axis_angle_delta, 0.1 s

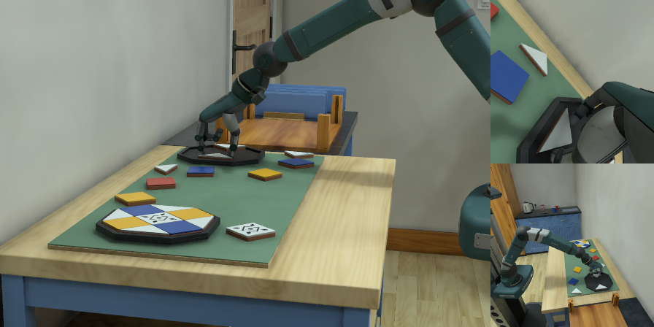R 692 41 34, 3 -11 -99, 98 20 0, 26, tips 15 18 124, 15 75 126, 7 43 74. Camera -49 1632 408, 38 -90 -22, -92 -39 2

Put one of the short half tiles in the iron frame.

position: 0.0 0.1 -0.1; rotation: 0.88 0.29 0.37 0.2; gripper: 2.7; thumb: 0.0 0.0 0.0; middle: 0.0 0.0 0.0
